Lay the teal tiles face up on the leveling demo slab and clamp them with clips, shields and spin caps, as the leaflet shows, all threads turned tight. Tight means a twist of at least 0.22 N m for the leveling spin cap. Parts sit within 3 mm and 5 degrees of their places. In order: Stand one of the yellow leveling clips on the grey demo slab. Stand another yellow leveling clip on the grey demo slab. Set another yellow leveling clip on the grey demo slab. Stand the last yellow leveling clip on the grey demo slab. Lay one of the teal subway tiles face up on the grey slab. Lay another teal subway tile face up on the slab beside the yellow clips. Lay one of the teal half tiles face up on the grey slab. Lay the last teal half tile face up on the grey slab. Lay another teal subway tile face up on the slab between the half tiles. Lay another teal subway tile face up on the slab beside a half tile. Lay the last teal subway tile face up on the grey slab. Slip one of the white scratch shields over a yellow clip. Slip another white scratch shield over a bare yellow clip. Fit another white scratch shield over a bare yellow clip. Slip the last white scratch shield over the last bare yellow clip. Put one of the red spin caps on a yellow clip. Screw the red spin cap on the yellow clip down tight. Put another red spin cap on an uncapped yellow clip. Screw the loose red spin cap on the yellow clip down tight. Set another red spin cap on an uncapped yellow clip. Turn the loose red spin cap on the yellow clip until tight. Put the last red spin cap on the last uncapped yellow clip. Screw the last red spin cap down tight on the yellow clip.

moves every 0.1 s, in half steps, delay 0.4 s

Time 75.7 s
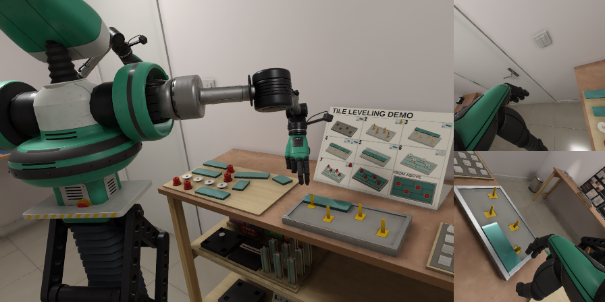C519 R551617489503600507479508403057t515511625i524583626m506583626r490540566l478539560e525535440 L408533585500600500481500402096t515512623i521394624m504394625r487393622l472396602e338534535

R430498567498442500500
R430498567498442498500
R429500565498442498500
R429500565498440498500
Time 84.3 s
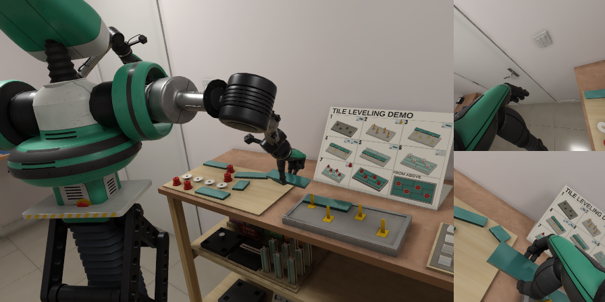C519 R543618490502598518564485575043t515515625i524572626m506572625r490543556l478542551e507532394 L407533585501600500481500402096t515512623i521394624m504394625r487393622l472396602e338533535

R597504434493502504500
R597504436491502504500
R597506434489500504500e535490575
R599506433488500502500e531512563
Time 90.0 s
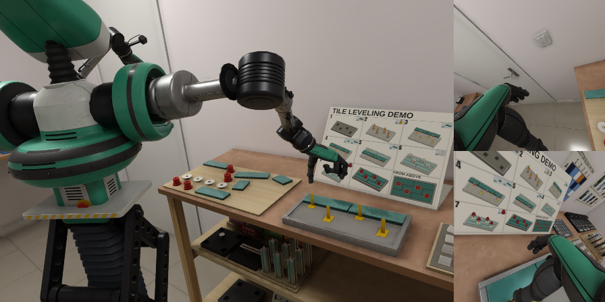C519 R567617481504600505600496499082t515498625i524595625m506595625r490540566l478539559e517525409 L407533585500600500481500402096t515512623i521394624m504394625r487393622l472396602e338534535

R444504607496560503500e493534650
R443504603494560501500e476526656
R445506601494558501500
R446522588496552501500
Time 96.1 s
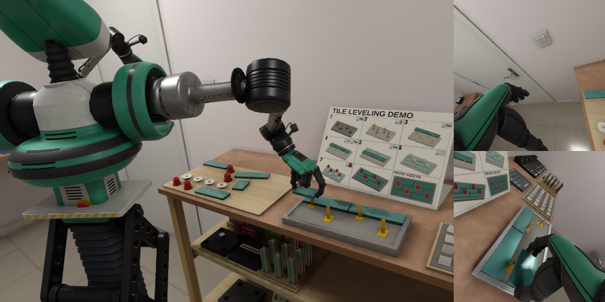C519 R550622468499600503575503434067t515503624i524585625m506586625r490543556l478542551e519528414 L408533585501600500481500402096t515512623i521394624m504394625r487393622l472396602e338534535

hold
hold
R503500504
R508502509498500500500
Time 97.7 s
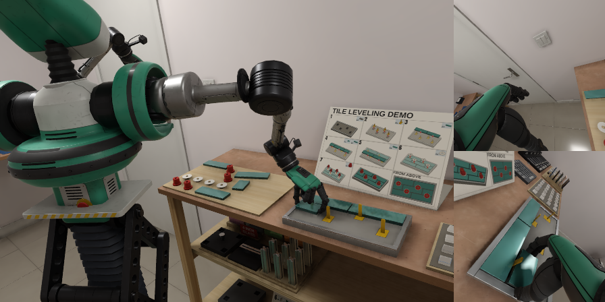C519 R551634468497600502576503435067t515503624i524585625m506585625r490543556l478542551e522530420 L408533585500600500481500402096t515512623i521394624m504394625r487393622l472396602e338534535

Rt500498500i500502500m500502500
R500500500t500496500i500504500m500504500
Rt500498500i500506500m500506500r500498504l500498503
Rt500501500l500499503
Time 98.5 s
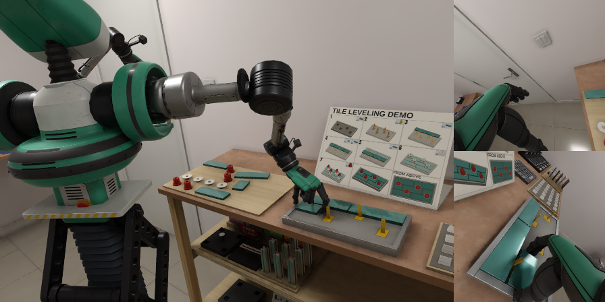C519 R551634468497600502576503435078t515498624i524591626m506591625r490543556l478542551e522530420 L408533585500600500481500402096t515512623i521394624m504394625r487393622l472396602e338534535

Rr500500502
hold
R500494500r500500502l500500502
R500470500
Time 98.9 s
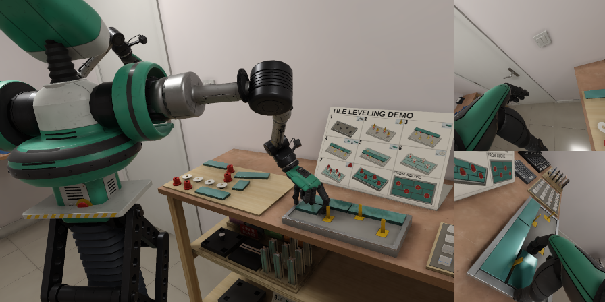C519 R551634468497600502576503435079t515500624i524593626m506594625r490541563l478540557e522530420 L408533585500600500481500402096t515512623i521394624m504394625r487393622l472396602e338534535

R500442500t500498500i499502500m500502500l501500501
R496424503500502500500l501499501e486486460
R488422513500508500500t500499500e488496470
R465446542500524500500e507510515
R440478569498542500500e522528571
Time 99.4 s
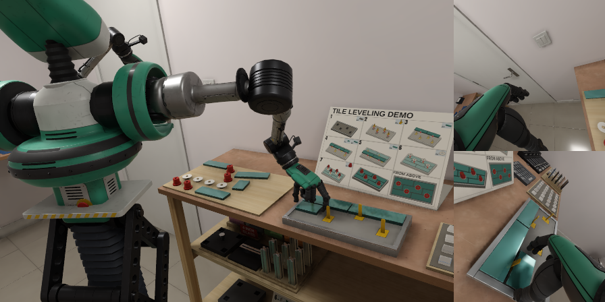C519 R552630468497600502576503435079t515500624i524593626m506594625r490541566l478540559e521530419 L408533585500600500481500402096t515512623i521394624m504394625r487393622l472396602e338534535

R427490592498552498500
R423500593496556499500
R423496593496556501500
R422498591496556501500
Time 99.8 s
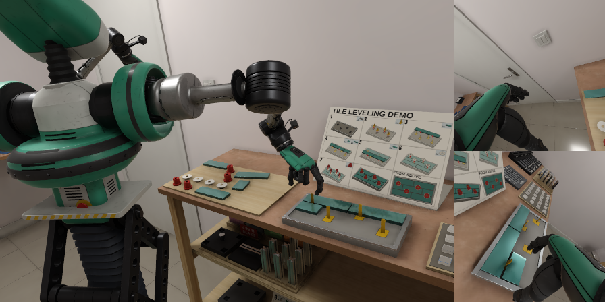C519 R547618473498600503568503427082t515498624i523595626m506596625r490541566l479539560e520529415 L407533585500600500481500402096t515512623i521394624m504394625r487393622l472396602e338534535

R424498589498554500500
R424500589498554500500
R424500589498554500500
R424502591498554502500e475518599
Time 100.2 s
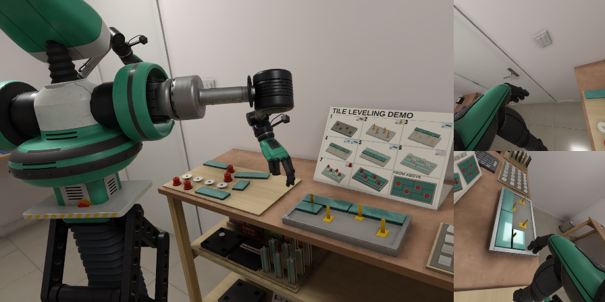C519 R532617492499600501535501406082t515498624i523595626m506596625r490541566l479539560e525535436 L408533585500600500481500402096t515512623i521394624m504394625r487393622l472396602e338534535

R426504590498554502500
R428506588498554500500
R431516581498550500500
R440526569498542502500
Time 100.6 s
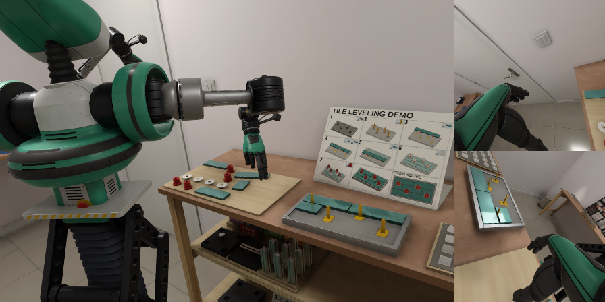C519 R517617510500600499497499400082t515498624i523595626m506596625r490541566l479539560e523541457 L408533585500600500481500402096t515512623i521394624m504394625r487393622l472396602e338534535

R462538544500526502500
R484542520502512502500
R497530505502504500500
R500512500
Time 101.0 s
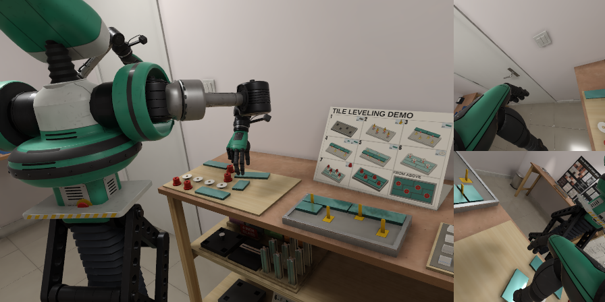C519 R503619528500600497462497408082t515498624i523595626m506596625r490541566l479539560e516545475 L407533585500600500481500402096t515512623i521394624m504394625r487393622l472396602e338534535

hold
R502500498
hold
hold
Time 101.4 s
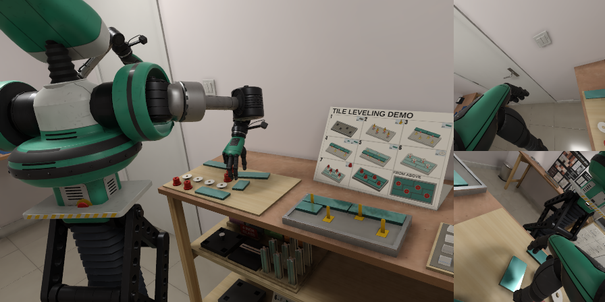C519 R499626532499600497453497412082t515498624i523595626m506596625r490541566l479539560e511549481 L408533585500600500481500402096t515512623i521394624m504394625r487393622l472396602e338534535

R500520500
R498540502
R496550503500498502500
R496544503
R498538500
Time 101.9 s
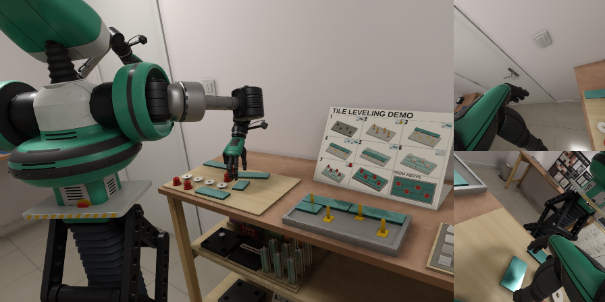C519 R499626532499600497454497412082t515498624i523595626m506596625r490541566l479539560e511549481 L407533585500600500481500402096t515512623i521394624m504394625r487393622l472396602e338534535

R500530500
R500518498
R500506500
R500504500
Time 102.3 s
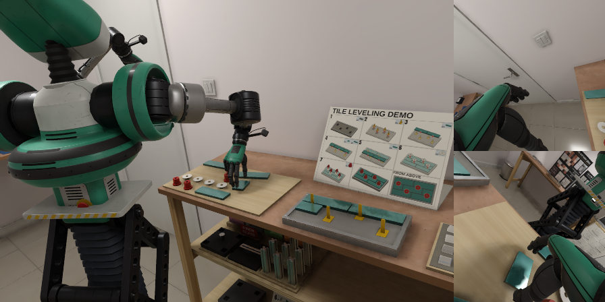C519 R499634532498600497454497411082t515498624i523595626m506596625r490541566l479539560e508553484 L408533585500600500481500402096t515512623i521394624m504394625r487393622l472396602e338534535

Rt500504500i500498500m500497500
Rt500506500i500496500m500495500
hold
Rt500507501i501496500m500495500
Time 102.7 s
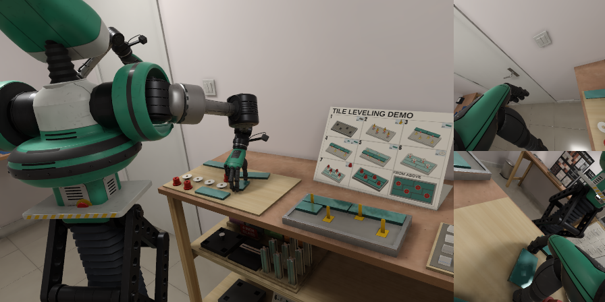C519 R499638532498600498454497411082t515498624i523595626m506596625r490541566l479539560e507555484 L407533585501600500481500402096t515512623i521394624m504394625r487393622l472396602e338534535

Rt500508501i501496500m500495500
Ri500496500
Rt500507500i500496500m500495500
Ri500496500m500495500
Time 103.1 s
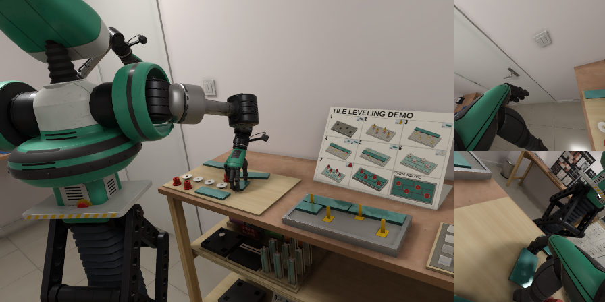C519 R499638533499600498454498411077t515499624i523592626m506591625r490541566l479539560e507555484 L407533585500600500481500402096t515512623i521394624m504394625r487393622l472396602e338534535

Ri500496500m500495500
Rt500504501i499500500m500499500
Rt500511501i499498500m500497499r500500499l500500499
Rt501518501i499494500m500494499r500500497l501500497
R500500498t501522500i500492500m500492499
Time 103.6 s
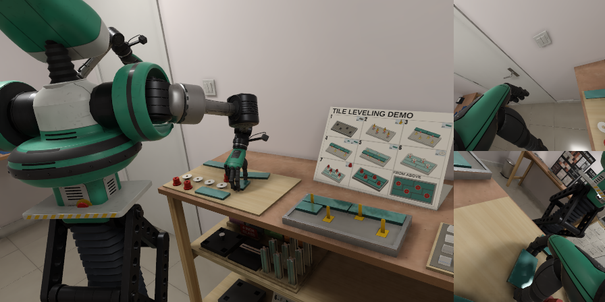C519 R499638533498600498454498411070t515501624i524586626m506586626r490541566l479539560e507555484 L407533585501600500481500402096t515512623i521394624m504394625r487393622l472396602e338534535

R500492498r500500497
R500480498m500492499r500500497l501500497
R500472500
R500472500i499492499m499491498r500500497
R500482498r500501497l500500498
hold
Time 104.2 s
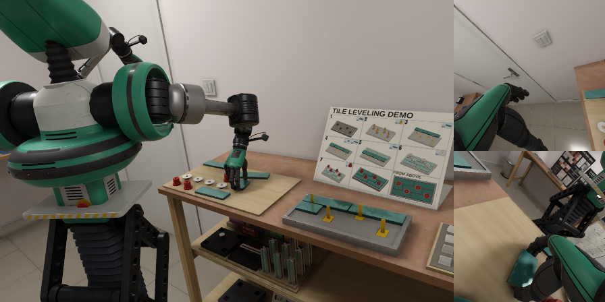C519 R499638532498600498454498411068t515503625i524586626m507586625r490540563l479539557e507555484 L407533585500600500481500402096t515512623i521394624m504394625r487393622l472396602e338534535

hold
Rt500519499m500491499r500501498l500501498
R500494500
R500468500
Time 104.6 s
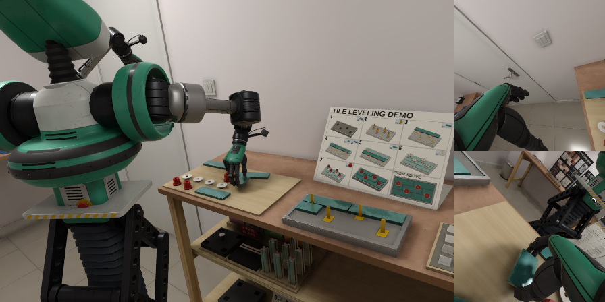C519 R499633532498600498454497411068t515503625i523586625m506585625r490540560l479539554e509553483 L407533585500600500481500402096t515512623i521394624m504394625r487393622l472396602e338534535

R503440495500498500500i500491500r500501499l500501499
R524430479500488500500
R549438458500474500500
R571462437500462500500
R583482424500456500500
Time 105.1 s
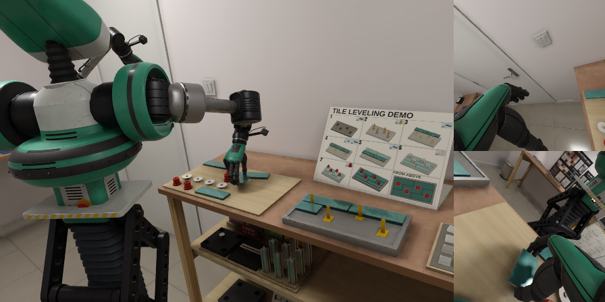C519 R499631532498600498454497411068t515503624i523586625m506586625r490542557l479540552e509552483 L408533585500600500481500402096t515512623i521394624m504394625r487393622l472396602e338534535

R590496419498452500500
R592496418498452500500
R590496419498456500500
R587498417498458500500
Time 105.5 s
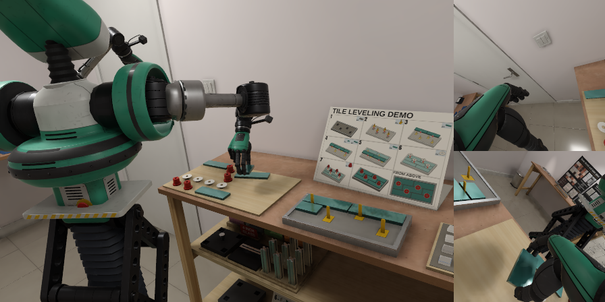C519 R507619525498600498469498405067t515503624i523586625m506586625r490542556l478541551e516545474 L407533585501600500481500402096t515512623i521394624m504394625r487393622l472396602e338534535

R587500415498460498500
R587498415498462498500
R585498416498462498500
R585500414498462500500
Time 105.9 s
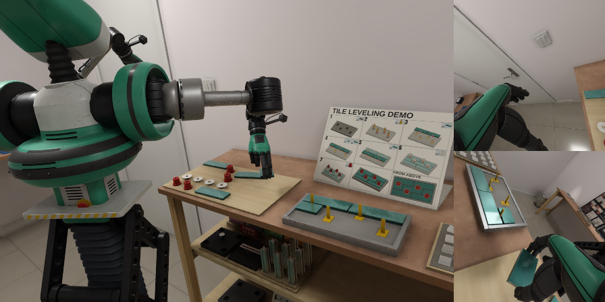C519 R525618508498600497501497400067t515503624i524586625m506586625r490542556l478541551e523541459 L408533585501600500481500402096t515512623i521394624m504394625r487393622l472396602e338534535

R585500414500464500500
R585500414500466498500
R585500414500468498500
R583500414500470498500e485482427
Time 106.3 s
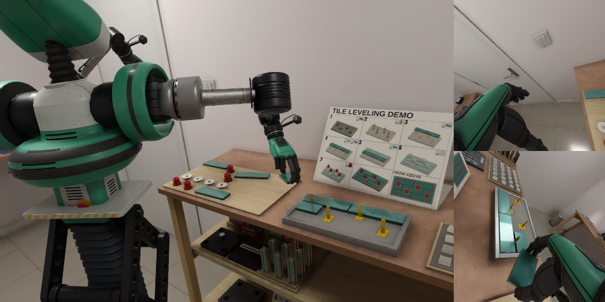C519 R543618491499600495529496404067t515503624i524586625m506586625r490542556l478541551e525537442 L408533585501600500481500402096t515512623i521394624m504394625r487393622l472396602e338534535

R582502412500472498500e483488434
R580504411500474498500
R580504411500476498500
R582504408502478498500
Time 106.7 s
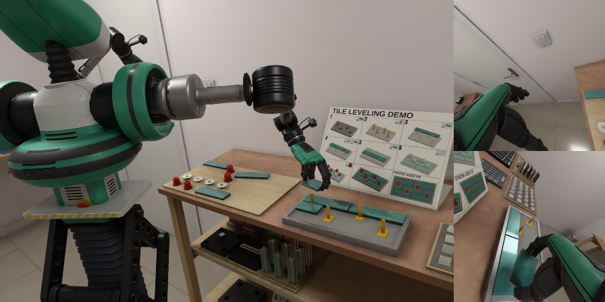C519 R560619473500600495551496414067t515503624i524586625m506586625r490542556l478541551e523532426 L408533585501600500481500402096t515512623i521394624m504394625r487393622l472396602e338534535

R580504411502480500500
R578506413502480498500
R564520430502484498500e496502491
R547534448500490498500e503514504
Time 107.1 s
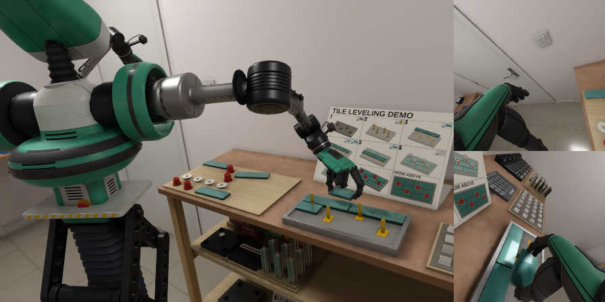C519 R576619454501600494567495426067t515503624i524586625m506586625r490542556l478541551e520529414 L408533585500600500481500402096t515512623i521394624m504394625r487393622l472396602e338534535

R525546475e511514522
R511546492500498498500e514514528
R500532500
hold
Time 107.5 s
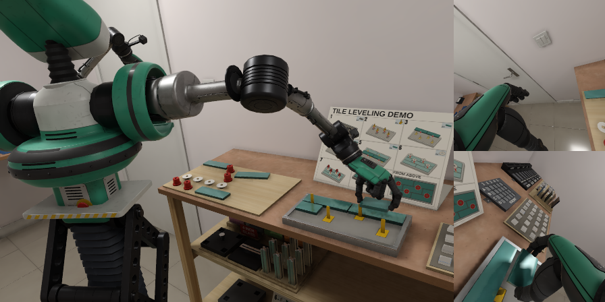C519 R592621436502600495576495436067t515503624i524586625m506586625r490542556l478541551e517527409 L408533585501600500481500402096t515512623i521394624m504394625r487393622l472396602e338534535

hold
R500498500
hold
R495502497498502500500
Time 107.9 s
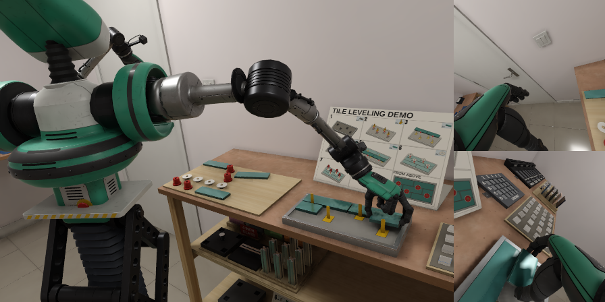C519 R595630433502600494578495438067t515503624i524586625m506586625r490542556l478541551e519530413 L408533585500600500481500402096t515512623i521394624m504394625r487393622l472396602e338534535

R490502492
R491504494
R495504497
R498510500
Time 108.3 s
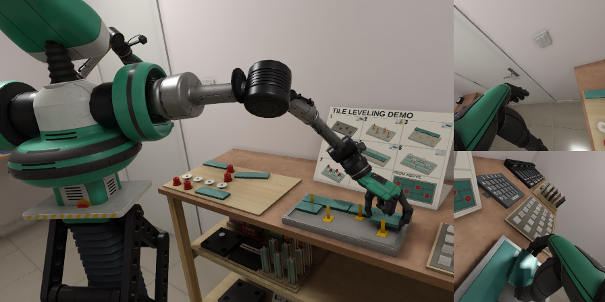C519 R595630433503600494578494438067t515503624i524586625m506586625r490542556l478541551e519530414 L407533585500600500481500402096t515512623i521394624m504394625r487393622l472396602e338534535

R500514500
R502514500
R504508497
hold
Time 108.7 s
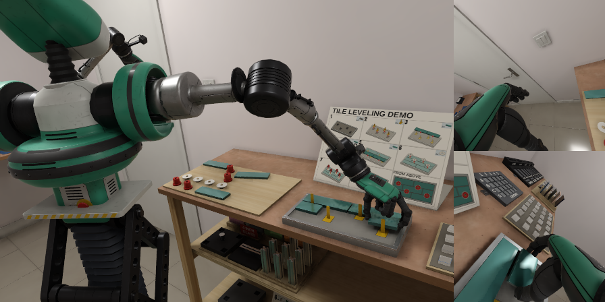C519 R593631432502600493577494437067t515503624i524586625m506586625r490542556l478541551e519530414 L408533585500600500481500402096t515512623i521394624m504394625r487393622l472396602e338534535

R500500498t500514500i500493500m500493499l500501500
Rt500505500i500498500m500498500
Rt500499500i500501500m500501500l500499500
Rt500499500i500502500l500499500
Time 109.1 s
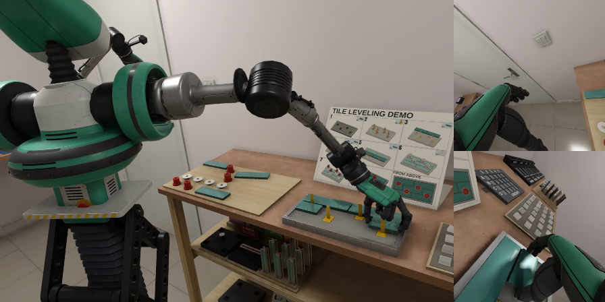C519 R594634432502600493577494437067t515503624i524586625m506586625r490542556l478541551e520530415 L408533585500600500481500402096t515512623i521394624m504394625r487393622l472396602e338534535

Rt500499500i500502500m500502500
Rt500498500i500503500m500503500
Rt500496500i500506500m500508500r500499501l501500501
Rt500497500m500506500r500499504
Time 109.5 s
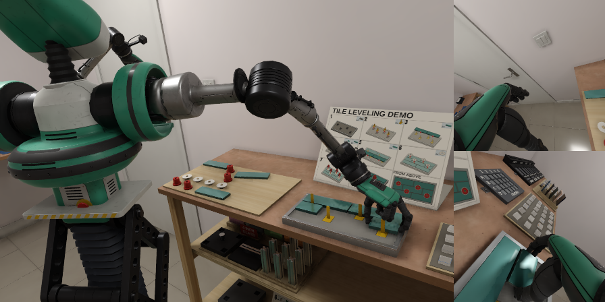C519 R594634431502600493577494437069t515502624i524587625m506586625r490542556l478541551e520530415 L407533585500600500481500402096t515512623i521394624m504394625r487393622l472396602e338534535

Rt501500500l501499505
Rt500502500r500499507l500499504
hold
Rr500499505l500500503
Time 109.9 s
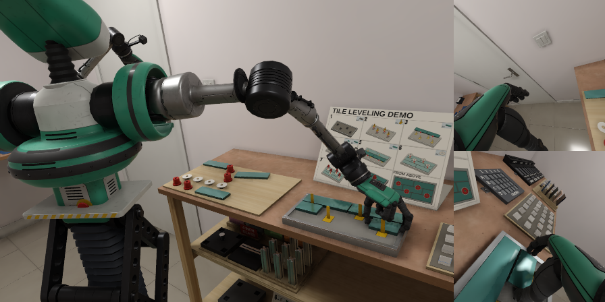C519 R594634432502600493577494437076t515499624i524590625m506590625r490542557l478540551e520530415 L408533585500600500481500402096t515512623i521394624m504394625r487393622l472396602e338534535

hold
Rl500500503
hold
R500494500
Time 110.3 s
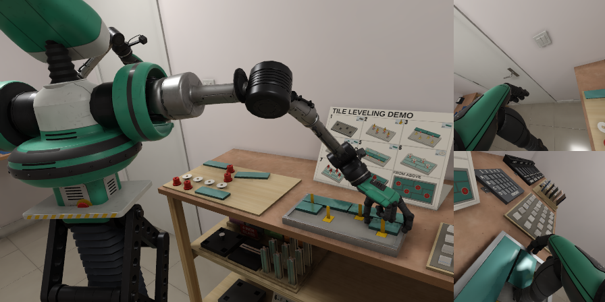C519 R594634432502600493577494437079t515499624i524594625m506594625r490541563l478539556e520530415 L408533585500600500481500402096t515512623i521394624m504394625r487393622l472396602e338534535

R500470500l501500501
R500442502t500504500i500496500m500497500
R495424507500496500500t500506500i500491500m500492500
R485424519500490500500t500506500i500494500m500490500e477478456
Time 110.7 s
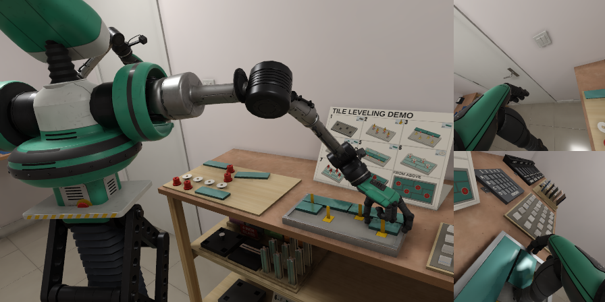C519 R594634432502600493577494437079t515500624i524594625m506594625r490540566l478539559e520530415 L408533585500600500481500402096t515512623i521394624m504394625r487393622l472396602e338534535

R465448548500478500500t500506500i500494500m500495500e481484465
R444478578500466502500t500506500i500496500m500496500e487492478
R432496597502458502500t500503500i500498500m500499500
R431498602502456500500t500508500i500496500m500495499r500500499l500500499
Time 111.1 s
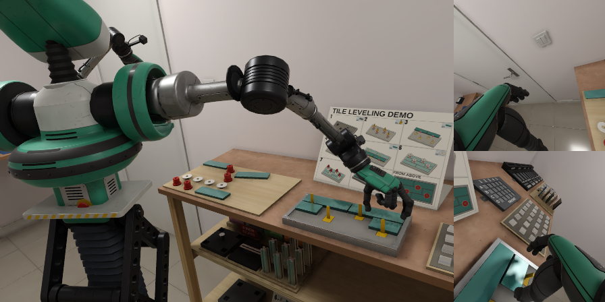C519 R593622433503600493578494438070t515504624i524588625m506589625r490540566l479539560e518527410 L408533585500600500481500402096t515512623i521394624m504394625r487393622l472396602e338534535

R430498598502456500500t500503500i500498500m500499500r499500500l500499500
R432496597502456502500t500508500i500495500m500496500r500500499l500500499
R432496597502456502500t500498500i500501500m500501500r500500501l500500501e506506511
R432498597500456502500m500501500e509510515
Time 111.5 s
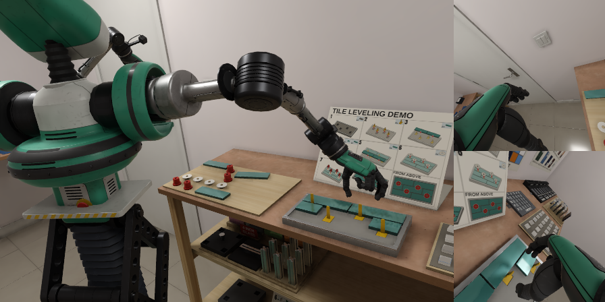C519 R583617449504600495591494459060t515509624i524584625m506584625r490540566l479539560e515524405 L408533585500600500481500402096t515512623i521394624m504394625r487393622l472396602e338534535

R432498597500456502500e513512522
R432498597502456502500e513510524
R432498597502458502500
R431500595502458502500
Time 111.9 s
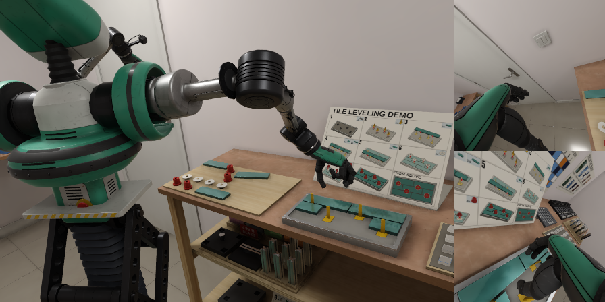C519 R569617469505600497599495488052t515514624i524581625m506581625r490540566l479539559e515524406 L407533585500600500481500402096t515512623i521394624m504394625r487393622l472396602e338534535

R432498597502456502500
R431500595502456502500
R432500597502456500500
R432500597500456500500
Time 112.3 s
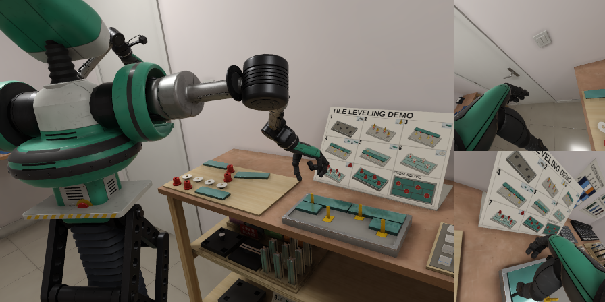C519 R555617489505600498598496519056t515511624i524583625m506583625r490540567l479539560e518526411 L408533585500600500481500402096t515512623i521394624m504394625r487393622l472396602e338534535

R434500597500456502500
R434500597500458502500
R434500597502458502500
R432502597502456502500
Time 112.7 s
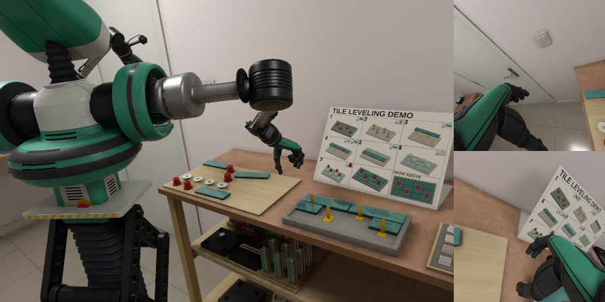C519 R542617509505600501588496548057t515511624i524583625m506583625r490540567l479539560e522529420 L408533585500600500481500402096t515512623i521394624m504394625r487393622l472396602e338534535

R433502595502456502500
R433504595502458502500
R438510590502462500500e496522572
R446522578500466500500e492518573
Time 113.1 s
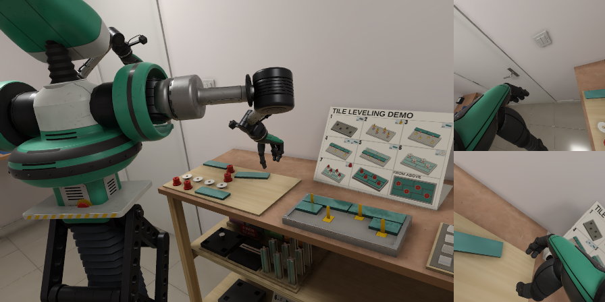C519 R528617529503600502569497572057t515511624i524583625m506583625r490540567l479539560e524534432 L408533585500600500481500402096t515512623i521394624m504394625r487393622l472396602e338534535

R465534552500476500500
R484540524
R496530503502498502500
hold
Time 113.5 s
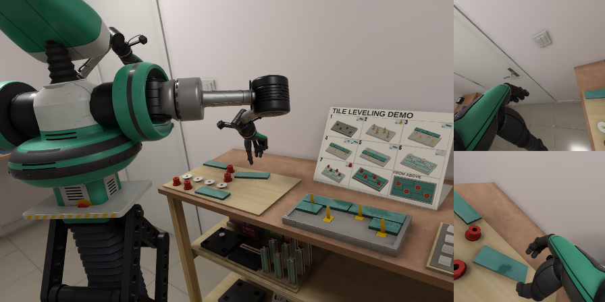C519 R515619548502600502546497589057t515511624i524583625m506583625r490540567l479539560e525540447 L408533585500600500481500402096t515512623i521394624m504394625r487393622l472396602e338534535

hold
hold
R502522498
R503542495
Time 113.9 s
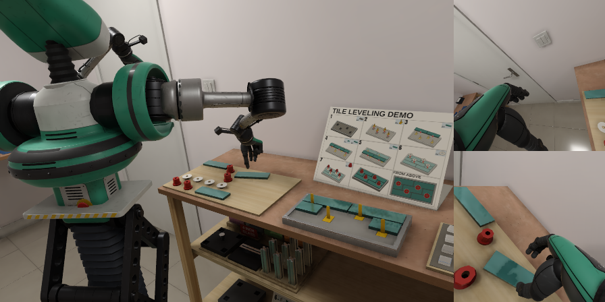C519 R512626554501600503538497592057t515511624i524583625m506583625r490540567l479539560e523543455 L408533585500600500481500402096t515512623i521394624m504394625r487393622l472396602e338534535

R503552495500498498500
R504546497
R502540498500500500500
R502532498
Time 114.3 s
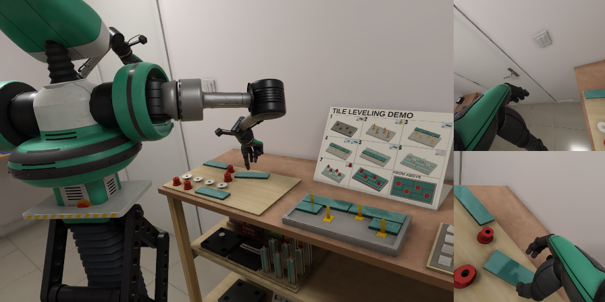C519 R512628553501600503538497592057t515511624i524583625m506583625r490540567l479539560e523543455 L407533585501600500481500402096t515512623i521394624m504394625r487393622l472396602e338534535

R500518500
hold
Rt501506500i500495500m500495500
hold
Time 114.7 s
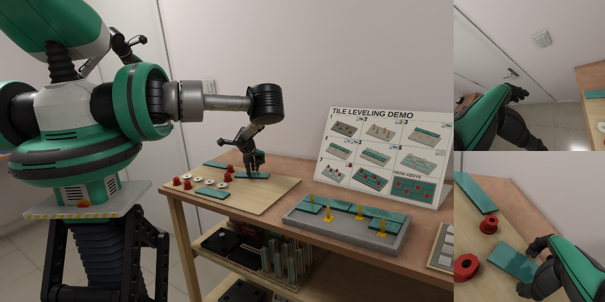C519 R513638552501600503538497593057t515511624i524583625m506583625r490540567l479539560e522546457 L408533585500600500481500402096t515512623i521394624m504394625r487393622l472396602e338534535

Ri500495500
Ri500495500m500495500
Rt501505500i500495500
Rt501501500i500501500m500495500
